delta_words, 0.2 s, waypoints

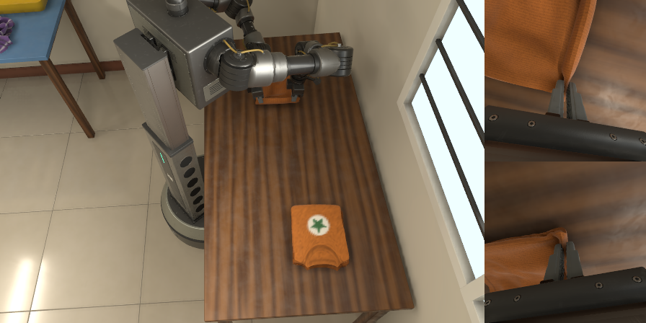R 176 1388 1207, -8 100 3, 5 3 -100, 6. L 24 1387 1203, 17 98 4, 6 3 -100, 7. Base. Camera 1427, -4 85 53, 100 4 0

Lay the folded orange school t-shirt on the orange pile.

R up 15 away 3 tipaway 0 close 1 L up 15 away 3 tipaway 0 close 1 B500500500
